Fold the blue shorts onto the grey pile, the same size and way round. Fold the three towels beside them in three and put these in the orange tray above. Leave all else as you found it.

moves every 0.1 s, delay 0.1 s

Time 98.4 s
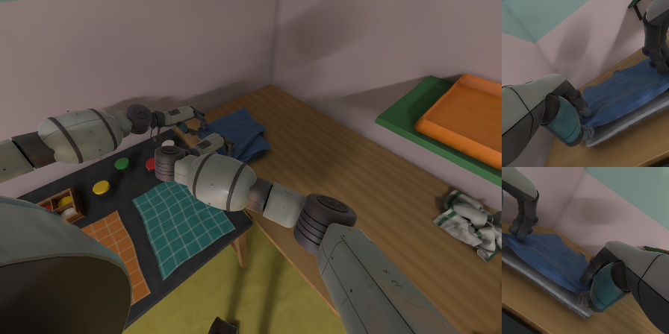C552 R469643377532589534561454564017t521539653i530576654m506577654e538608291 L438643416537588530432547445021t521463653i530422654m505422654e342576295 E526552

Rt500490500i500510500m500510500 Lt500511500i500490500m500490500
Rt500489500i500511500m500511500 Lt500511500i500489500m500489500
Rt500489500i500511500m500510500 Lt500509500i500492500m500492500
Ri500507500m500507500
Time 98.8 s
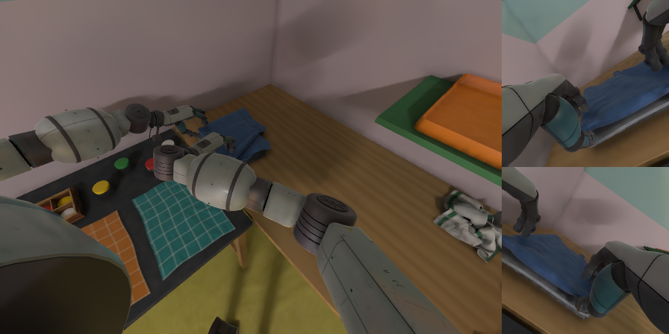C552 R469642377532589534561454564041t521528653i530589655m506589654e538608291 L437642415536588530432547445045t521475653i530409654m505409654e342575294 E526552

Lt500502500i500498500
hold
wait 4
R500501501
hold
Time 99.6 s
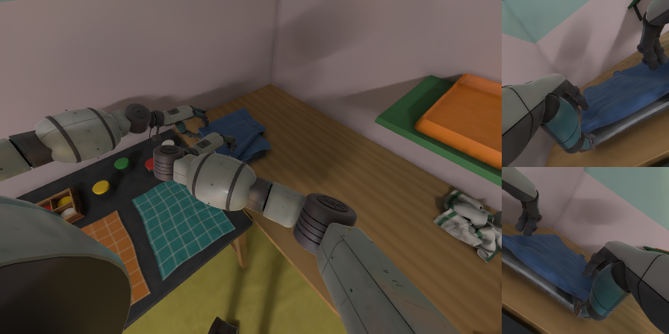C552 R469642377532589534561454564055t521520653i530595654m506596654e538608291 L437642415536588530432547445055t521480653i530404654m505405654e342575294 E526552

hold
hold
R498494498 L498495498
R497488496 L497489497499500501500
R495481494499499501500 L496482495498500502500
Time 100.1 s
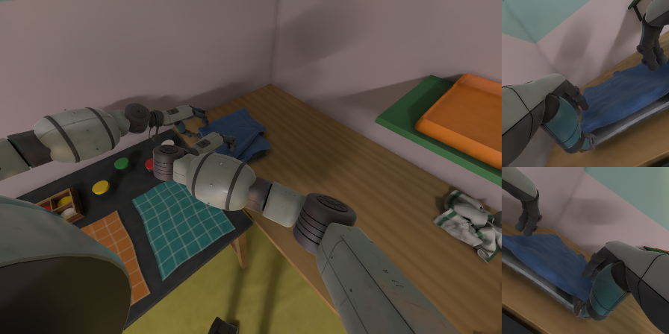C552 R468641376532589534561454564055t521520653i530595654m506596654e538608291 L437641415536588530432547445055t521480653i530404654m505405654e341574294 E526552

R495479493498499502500 L495478494497501502500e492462505
R496476493497499503500e493512491 L496476493497501503500e493458506
R498476493497499503500e486525481 L497476495497500503500e495457507
R501479492496499503500e484531476 L500477494497500504500
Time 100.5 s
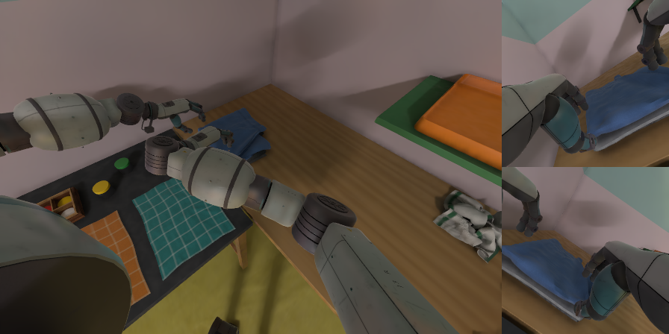C552 R467632374529591531561458567055t521520653i530596654m506596654e538608291 L435632413533590527430543443055t521480653i530404654m505405654e338561296 E526552

R506479492497499502500e487527478 L502477495497500504500
R511480489497499502500e490526477 L506478494497500504500
R517481487497500502500e492526475 L508480493497500503500
R522483485497500503500e495525474 L511480491497501503500
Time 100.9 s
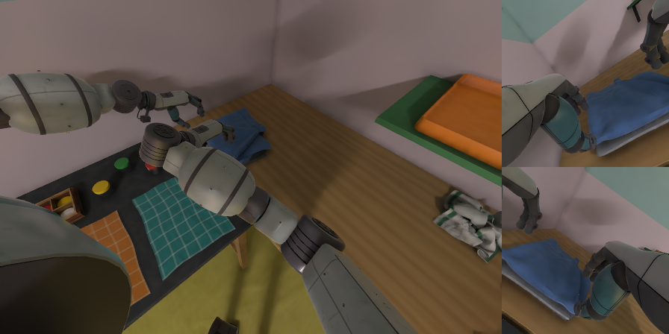C552 R469624370525593527562463570055t521520653i530596654m506596654e532620282 L436624410529593523428537441055t521480653i530404654m505405654e338546298 E526552

R526485483497499503500e497525474 L513482491497501503500
R530486482497499502500e500524474 L516483490497500503500
R533488481497500502500e501522474 L517485490497500503500
R534491481498500502500e504519476 L518487490498500503500
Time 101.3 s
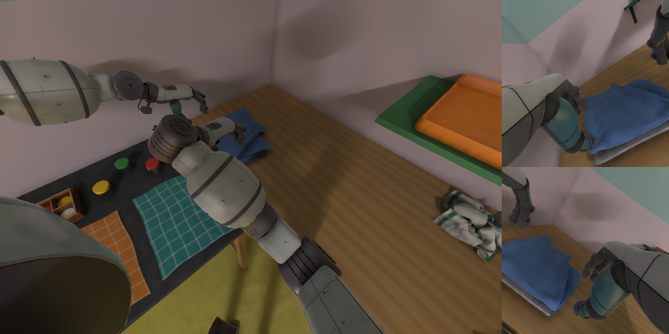C552 R480618363520595523563470572055t521520653i530596654m506596654e531629272 L441617406525595519426531440055t521480653i530404654m505405654e338541299 E526552

R531494483498500501500e506517479 L517491491498500503500
R526497486498500500500e506513484 L514495493498500502500
R520498490498500500500e505508489 L511495495498500501500
R511499495 L505498498499500501500
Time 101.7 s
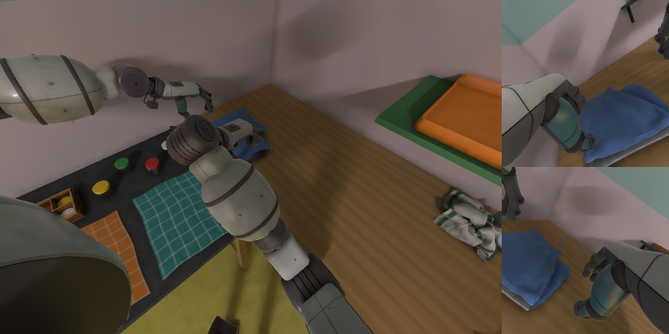C552 R491615356518596520563473573055t521520653i530596654m506596654e533636263 L447613403521596517425527439055t521480653i530404654m505405654e338545299 E526552

R504500498 L502499499
R500501500500500500500
hold
R500500500
B499499498
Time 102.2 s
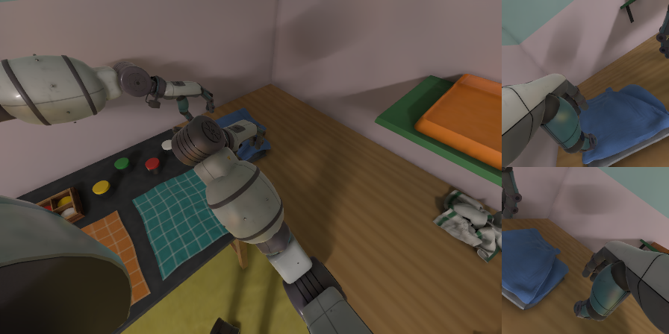C552 R493615355517596520563474573055t521520653i530596654m506596654e534638261 L448613402520597516425526439055t521480653i530404654m505405654e338547299 E526552

B495494490
B490488479
B484481468
B479475458
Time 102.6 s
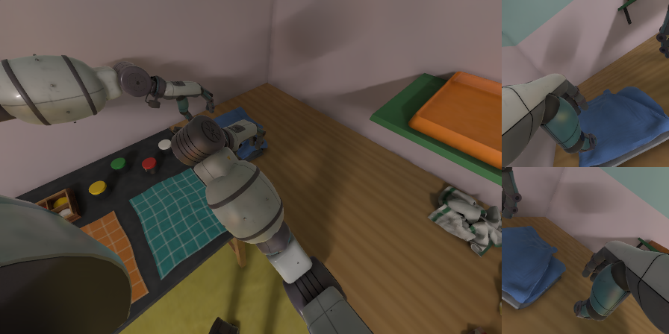C552 R493616355518596520563474573055t521520653i530596654m506596654e535637260 L448614402521597516425526439055t521480653i530404654m505405654e339547298 E526552

B475470450
B471467444
B469465440
B468464438
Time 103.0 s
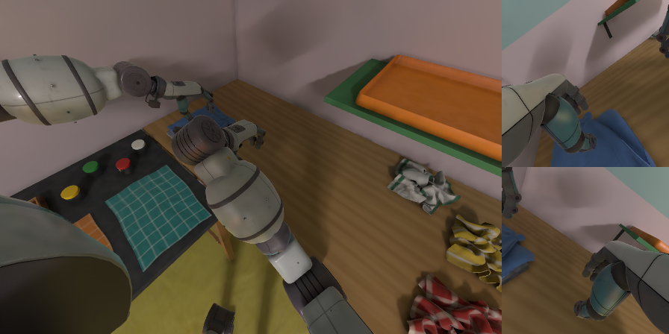C552 R493615355517596520563474573055t521520653i530596654m506596654e534637261 L448613402520597516425526439055t521480653i530404654m505405654e338547299 E526552

B469464438
B470466441
B472469446
B476473453
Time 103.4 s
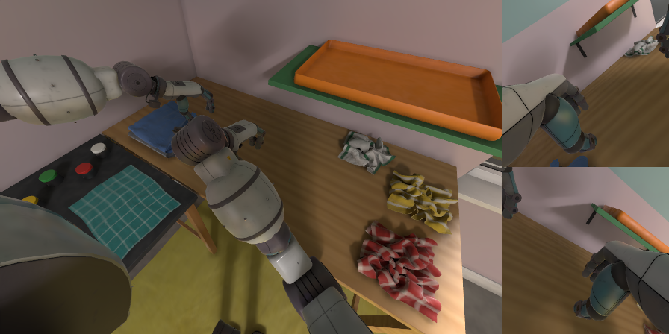C552 R493615355517596520563474573055t521520653i530596654m506596654e534638261 L448613402520597516425526439055t521480653i530404654m505405654e338547299 E526552

B481478462
B487484472
B492490483
hold
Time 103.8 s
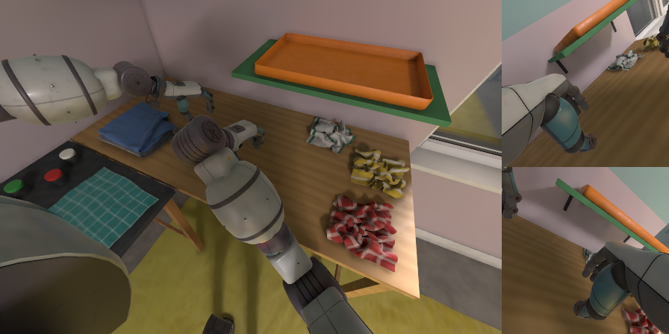C551 R493615355517596520563474573055t521520653i530596654m506596654e533638262 L448613402520597516425526439055t521480653i530404654m505405654e338547300 E526552

hold
hold
hold
hold
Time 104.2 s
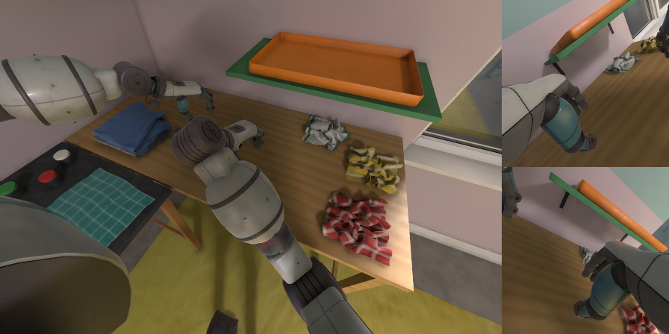C552 R493615355517596520563474573055t521520653i530596654m506596654e534638261 L448613402520597516425526439055t521480653i530404654m505405654e339547299 E526552

hold
hold
hold
hold
